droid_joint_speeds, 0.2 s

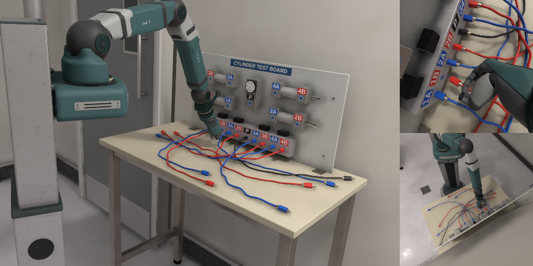R joints -29 69 84 0 120, 624 337 898, 30 76 -58, 26 -65 -72, 0, tips 18 36 107, 19 51 109, 6 45 62. Torso joints 824. Base. Camera -114 -1030 1396, 42 85 -31, 90 -43 5

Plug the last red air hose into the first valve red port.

[0.02, 0.06, -0.01, -0.22, -0.36, 1.00, 0.000, 0.007, -0.004, -0.001, -0.005, -0.005, 0.000, 0.000, 0.000, 0.000, 0.000, 0.000, 0.00]
